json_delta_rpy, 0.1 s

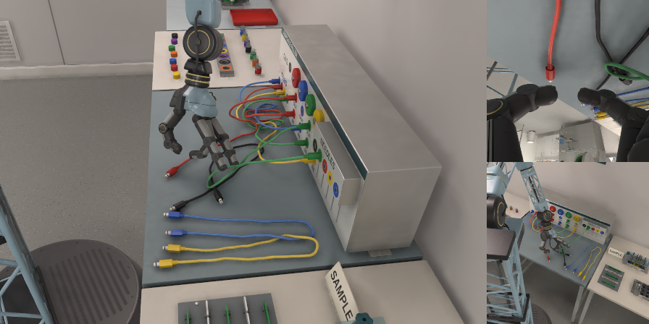R 393 -238 914, -35 -24 -91, 46 -88 5, 26, tips 0 -26 158, 30 125 157, 0 23 160, -30 125 157. Camera 34 -1026 1566, 44 65 -62, 84 -54 3

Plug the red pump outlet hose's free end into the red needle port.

{"arm": {"position": {"x": -4.0, "y": 3.9, "z": -7.8}, "rotation": {"roll": 0.0, "pitch": 0.0, "yaw": -0.7}}}
